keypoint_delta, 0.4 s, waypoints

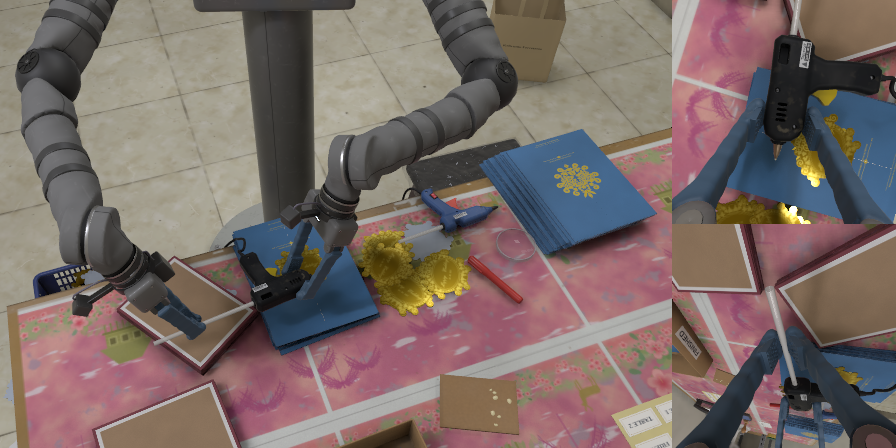R -219 993 574, 43 90 -4, -47 26 85, 5. L -48 1000 669, -36 89 -27, -47 7 88, 42. Camera 1109, 1 78 62, 100 -1 0

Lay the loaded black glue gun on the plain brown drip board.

R525502514498501505503498496 L500499500505500491495502509
